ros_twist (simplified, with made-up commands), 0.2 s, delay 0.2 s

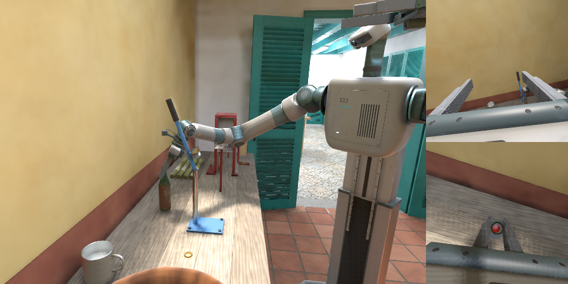R 645 -656 200, 40 -28 -87, -58 -82 0, 26. L 455 81 811, 60 -80 -8, -80 -60 1, 128. Camera 1174 420 640, -60 -76 -23, -79 62 2

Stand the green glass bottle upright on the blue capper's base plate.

right_twist: {linear: {x: -0.189, y: 0.109, z: 0.016}, angular: {x: 0.00, y: 0.00, z: 0.00}}
right_gripper: {position: 0.000}
left_twist: {linear: {x: -0.002, y: 0.001, z: 0.000}, angular: {x: 0.00, y: 0.00, z: 0.00}}
left_gripper: {position: 0.128}
